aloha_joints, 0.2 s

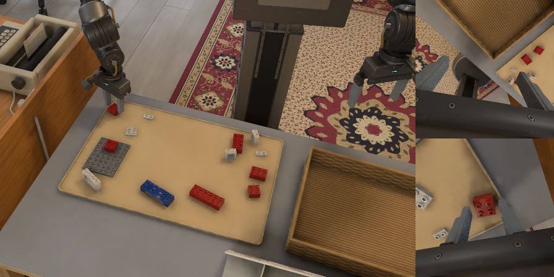R joints 91 84 -121 115 -63 -12 -28, 312 -533 36, 0 -1 -100, -55 -83 1, 44. L joints 138 11 -139 102 -44 39 -166, 528 161 333, 0 0 -100, 31 -95 0, 110. Torso joints 756. Camera 1373 -275 1087, -67 3 -74, -3 100 7
[2.413, 0.188, -2.432, 1.774, -0.770, 0.686, -2.898, 1.00, 1.593, 1.472, -2.112, 2.009, -1.099, -0.216, -0.496, 0.40, 0.756]

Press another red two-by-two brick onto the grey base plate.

[2.413, 0.189, -2.432, 1.775, -0.770, 0.685, -2.898, 1.00, 1.570, 1.461, -2.121, 1.992, -1.066, -0.217, -0.505, 0.40, 0.756]
